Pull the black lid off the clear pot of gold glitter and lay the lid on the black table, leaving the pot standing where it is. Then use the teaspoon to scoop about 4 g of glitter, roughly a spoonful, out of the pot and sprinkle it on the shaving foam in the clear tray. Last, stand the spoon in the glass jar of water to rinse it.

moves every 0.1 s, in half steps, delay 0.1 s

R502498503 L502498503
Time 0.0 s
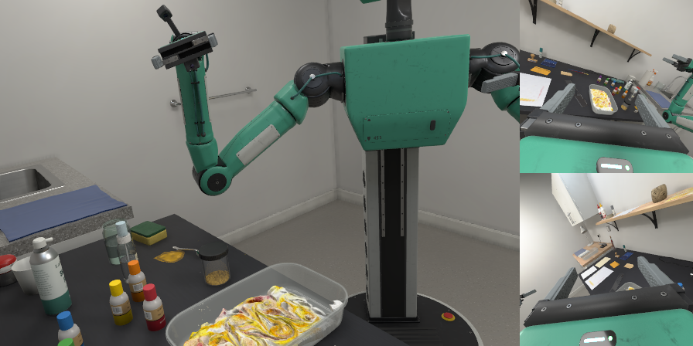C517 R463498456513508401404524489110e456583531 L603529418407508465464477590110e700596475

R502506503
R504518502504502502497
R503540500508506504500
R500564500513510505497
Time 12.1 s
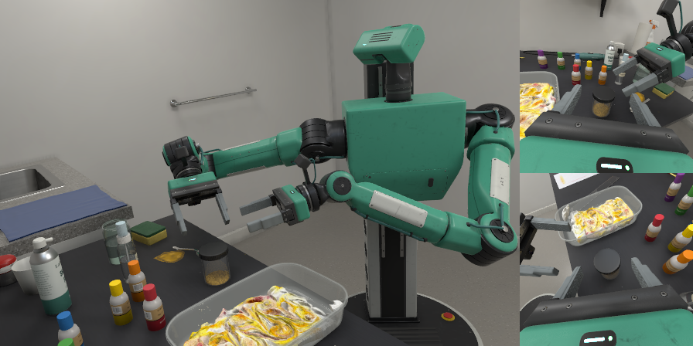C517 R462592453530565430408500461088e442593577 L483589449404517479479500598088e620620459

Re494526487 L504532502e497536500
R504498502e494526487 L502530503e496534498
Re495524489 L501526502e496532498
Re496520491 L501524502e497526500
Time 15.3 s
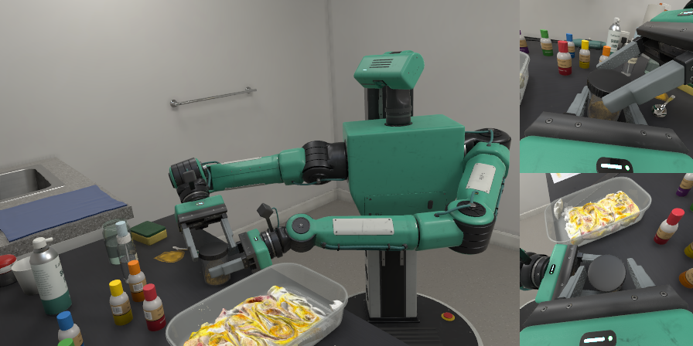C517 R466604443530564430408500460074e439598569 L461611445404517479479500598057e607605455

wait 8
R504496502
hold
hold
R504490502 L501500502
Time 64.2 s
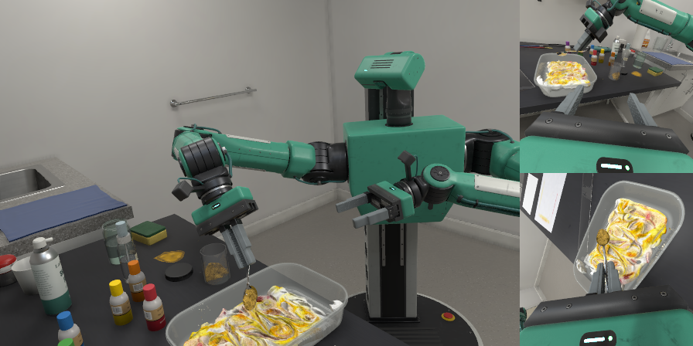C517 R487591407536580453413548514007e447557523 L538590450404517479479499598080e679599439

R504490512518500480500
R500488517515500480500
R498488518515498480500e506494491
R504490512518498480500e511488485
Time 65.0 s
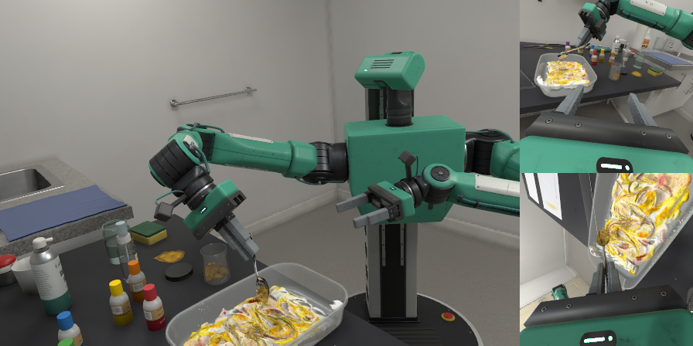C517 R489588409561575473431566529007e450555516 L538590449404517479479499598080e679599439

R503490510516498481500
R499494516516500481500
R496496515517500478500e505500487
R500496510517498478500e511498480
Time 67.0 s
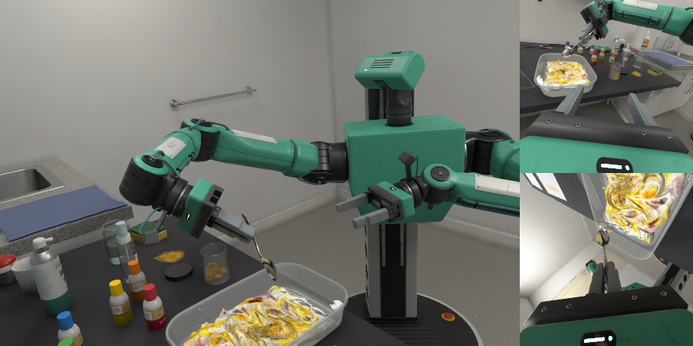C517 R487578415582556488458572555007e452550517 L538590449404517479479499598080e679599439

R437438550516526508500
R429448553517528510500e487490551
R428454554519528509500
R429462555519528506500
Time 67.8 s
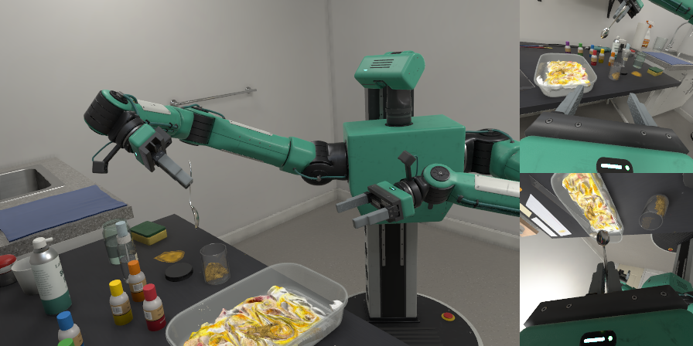C517 R456559437567569474482550585007e448546538 L538590450404517479479500598080e679599439

R429480555521528502500
R427480557521528502500
R429484555521530502500e499500516
R430486557520530501500
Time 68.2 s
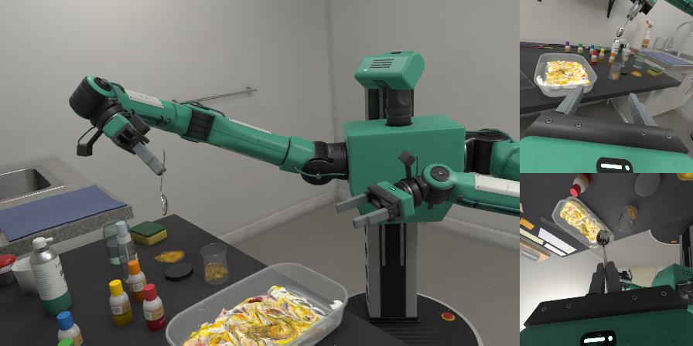C517 R440555449560574471501536593007e447546544 L538590450404517479479499598080e679599439

R430488557522528499500
R429492555522528499500
R431496554520528498500
R432504556519530496500
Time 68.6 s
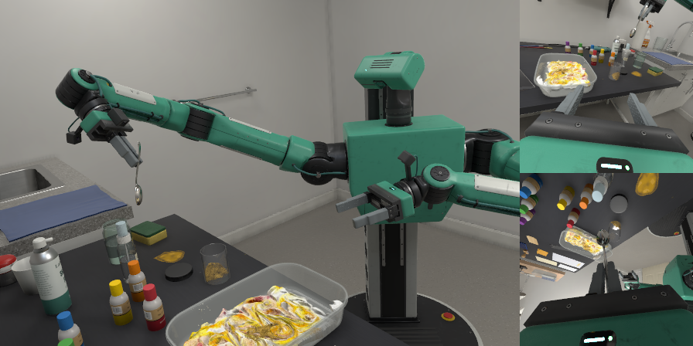C517 R424553461554578470523521595007e447545546 L538590450404517479479499598080e679599439

R432514556521530495500
R431524554520528493500
R437536550517526493500e500502493
R447550543514522495500
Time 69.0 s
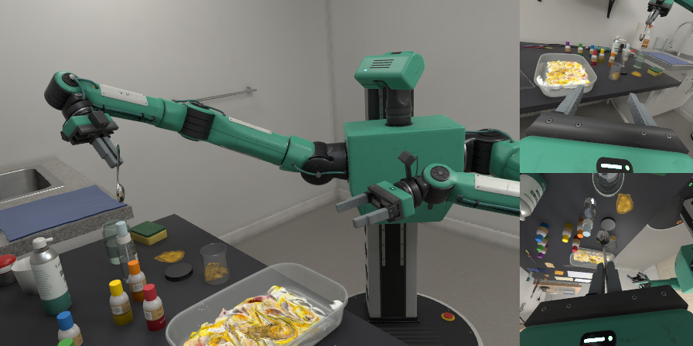C517 R408557473552580470544506590007e447546547 L538590450404517479479499598080e679599439

R464546533510516497500
R483536517506508498500
R496520505
hold
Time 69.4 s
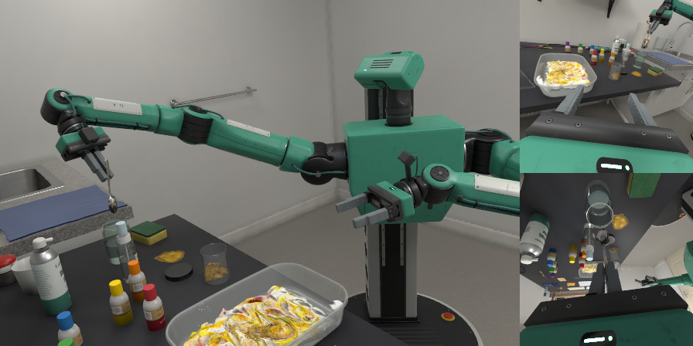C517 R401567478551581470553499585007e445549549 L538590450404517479479500598080e679599440

R504498502
hold
hold
R502504503
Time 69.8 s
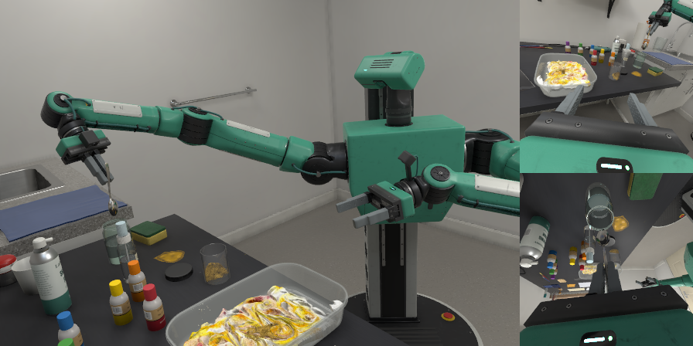C517 R401567478551581470552499585007e445549549 L538590450404517479479499598080e679599440

R502516503
R501532504
R498548504
R498556504
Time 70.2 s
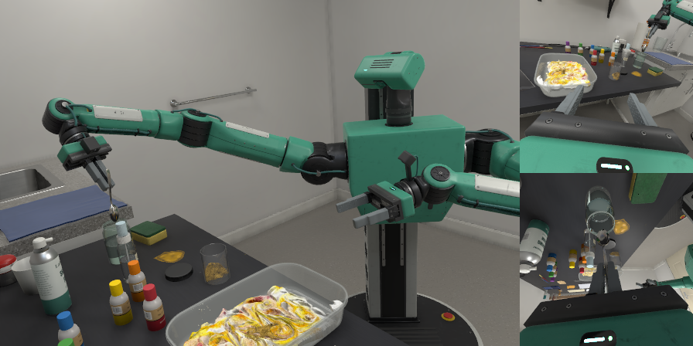C517 R401574478551581470552499585007e444553552 L538590450404517479479499598080e679599440

R498556504
R500554503
R501552504
R501546504500502500500
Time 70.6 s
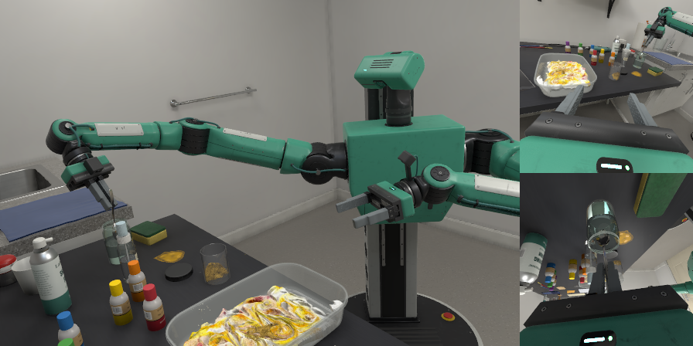C517 R400587479551581470552499585007e441560556 L538590450404517479479499598080e679599440

R502540503
R502530503
R502518503500500500510
R504510502500500500508
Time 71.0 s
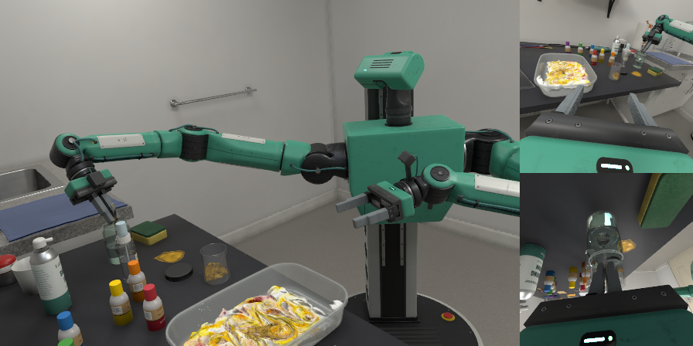C517 R400594479551581469553499585016e440564558 L538590450404517479479499598080e679599440

R504502502
hold
hold
hold
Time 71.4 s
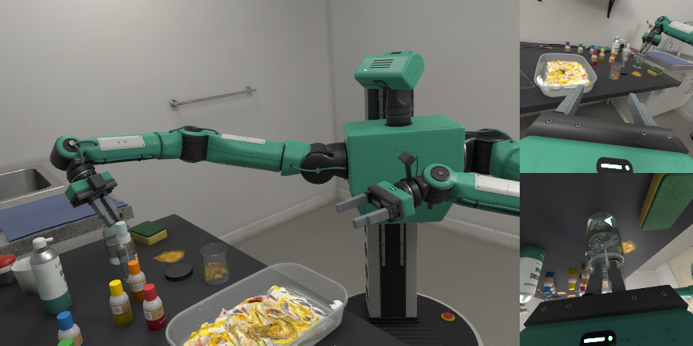C517 R400595479551581470553499585015e440565558 L538590450404517479479499598080e679599440

hold
hold
R502488503
R501478504
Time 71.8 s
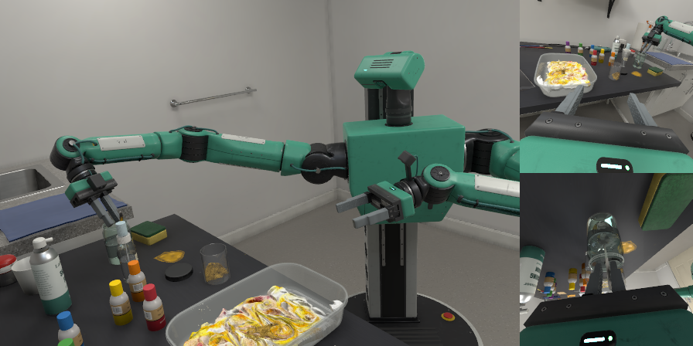C517 R400594479551581470553499585015e440564558 L538590450404517479479499598080e679599440

R499468506
R499460506
R496446508
R496434512500500500518
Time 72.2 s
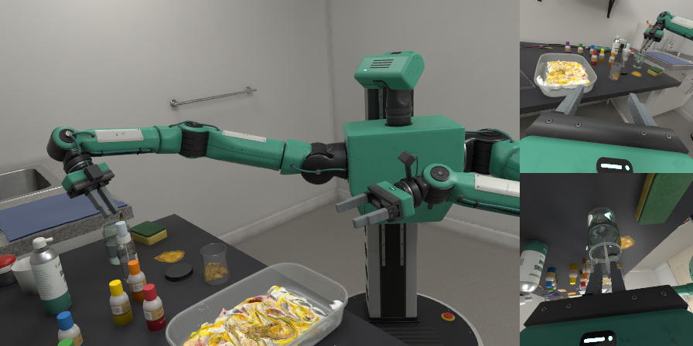C517 R398586479551581469553499585015e442559555 L538590450404517479479500598080e679599440

R518428522
R541432530500500500531
R557446535e498514560
R562460535500498500507e498520560
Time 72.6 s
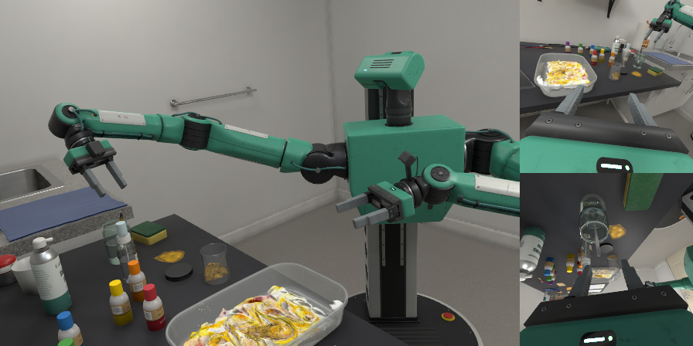C517 R405572485550581469553499585054e443556562 L538590450404517479479499598080e679599440

R550472526e504506544
R534482517500500500500e506496530
R520490511
hold
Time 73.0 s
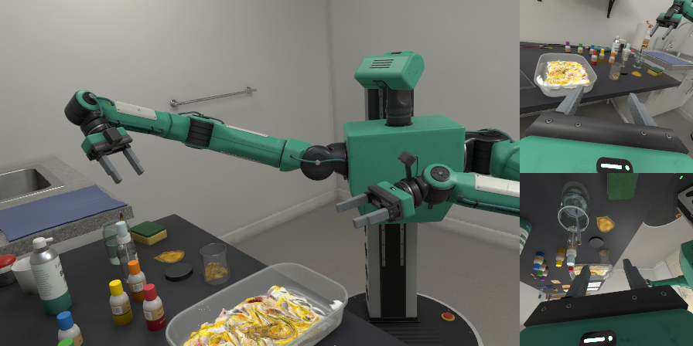C517 R412568488550581469553499585060e444557570 L538590450404517479479499598080e679599440

hold
hold
hold
hold
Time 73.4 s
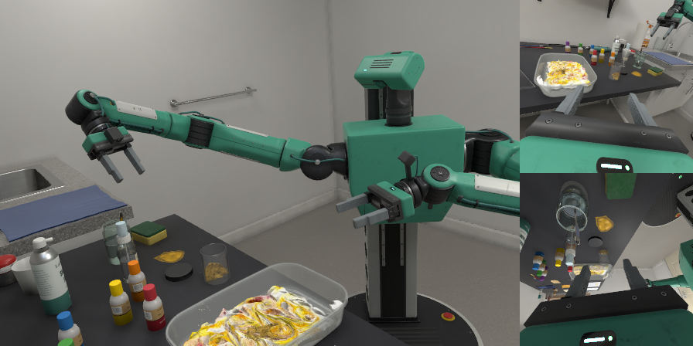C517 R412568488551581469553499585060e444557570 L538590450404517479479499598080e679599439

hold
hold
hold
hold
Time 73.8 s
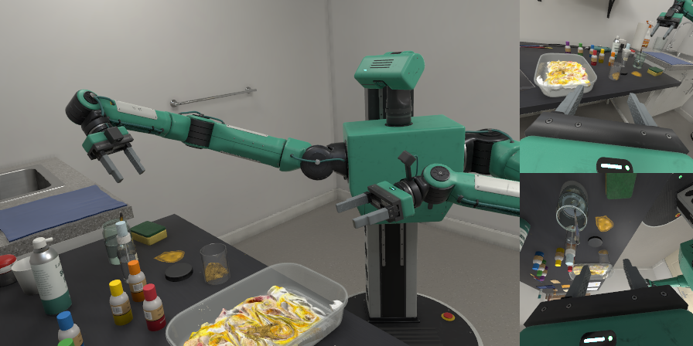C517 R412568488551581469553499585060e444557570 L538590450404517479479499598080e679599439

hold
hold
hold
hold
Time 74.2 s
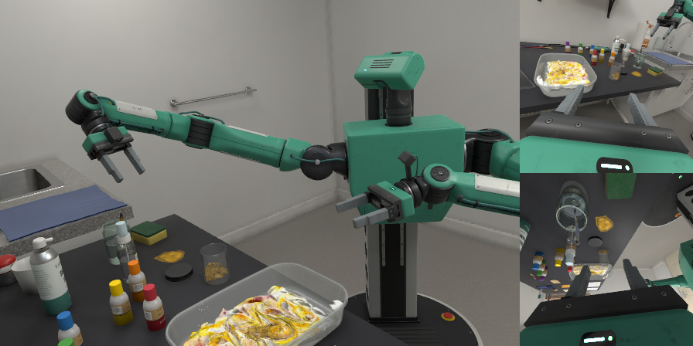C517 R412568488551581469553499585060e444557570 L538590450404517479479499598080e679599440

hold
hold
hold
hold
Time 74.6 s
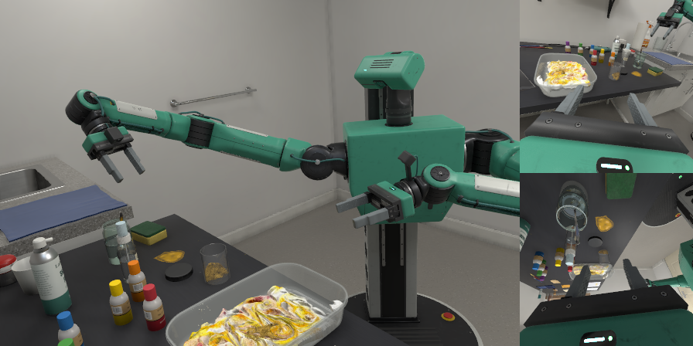C517 R412568488551581469553499585060e444557570 L538590450404517479479499598080e679599440

done
